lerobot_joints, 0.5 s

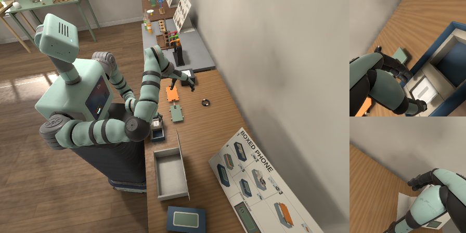R joints 97 20 -52 90 104 -134 127, 491 70 1155, 0 0 -100, 100 1 0, 81, tips 13 -10 103, 18 89 104, 3 90 105. L joints 5 15 -51 133 21 -134 105, 298 100 834, 0 7 -100, -97 -24 -2, 44, tips 12 -9 105, 17 -65 105, 4 -66 105. Torso joints 273. Base. Camera 569 -499 1692, -14 59 -79, 99 11 -9
{"right_j1.pos": 97.2, "right_j2.pos": 20.3, "right_j3.pos": -52.5, "right_j4.pos": 89.5, "right_j5.pos": 103.5, "right_j6.pos": -134.4, "right_j7.pos": 126.5, "right_grip.pos": 100, "right_thumb_x.pos": 12.7, "right_thumb_y.pos": -10.4, "right_thumb_z.pos": 103.3, "right_index_x.pos": 17.8, "right_index_y.pos": 89.0, "right_index_z.pos": 104.3, "right_middle_x.pos": 3.4, "right_middle_y.pos": 89.7, "right_middle_z.pos": 105.3, "left_j1.pos": 4.8, "left_j2.pos": 14.9, "left_j3.pos": -50.6, "left_j4.pos": 132.5, "left_j5.pos": 20.8, "left_j6.pos": -134.0, "left_j7.pos": 104.8, "left_grip.pos": 54, "left_thumb_x.pos": 12.4, "left_thumb_y.pos": -9.2, "left_thumb_z.pos": 104.6, "left_index_x.pos": 17.5, "left_index_y.pos": -65.1, "left_index_z.pos": 105.2, "left_middle_x.pos": 4.1, "left_middle_y.pos": -65.9, "left_middle_z.pos": 105.3, "t1.pos": 272.6, "forward.pos": 0.0, "left.pos": 0.0, "turn_left.pos": 0.0}

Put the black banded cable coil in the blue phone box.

{"right_j1.pos": 97.2, "right_j2.pos": 20.2, "right_j3.pos": -52.5, "right_j4.pos": 89.5, "right_j5.pos": 103.5, "right_j6.pos": -134.4, "right_j7.pos": 126.5, "right_grip.pos": 100, "right_thumb_x.pos": 12.6, "right_thumb_y.pos": -10.3, "right_thumb_z.pos": 103.3, "right_index_x.pos": 17.8, "right_index_y.pos": 89.0, "right_index_z.pos": 104.3, "right_middle_x.pos": 3.4, "right_middle_y.pos": 89.6, "right_middle_z.pos": 105.3, "left_j1.pos": 4.1, "left_j2.pos": 8.5, "left_j3.pos": -47.3, "left_j4.pos": 137.4, "left_j5.pos": 24.0, "left_j6.pos": -144.3, "left_j7.pos": 101.8, "left_grip.pos": 60, "left_thumb_x.pos": 12.4, "left_thumb_y.pos": -9.1, "left_thumb_z.pos": 104.6, "left_index_x.pos": 17.5, "left_index_y.pos": -69.3, "left_index_z.pos": 105.2, "left_middle_x.pos": 3.1, "left_middle_y.pos": -70.0, "left_middle_z.pos": 105.3, "t1.pos": 272.8, "forward.pos": 0.1, "left.pos": 0.0, "turn_left.pos": 0.0}
